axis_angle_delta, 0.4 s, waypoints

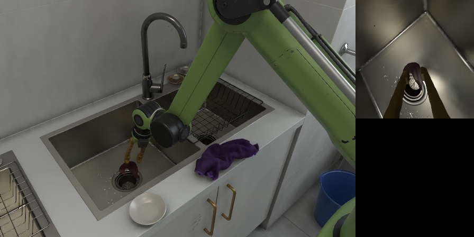R 804 170 44, 29 13 -95, -36 -90 -23, 31. Camera 91 552 865, 60 -51 -62, -64 -77 1

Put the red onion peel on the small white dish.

position: 0.6 0.6 -2.5; rotation: 0.00 0.12 -0.99 0.5
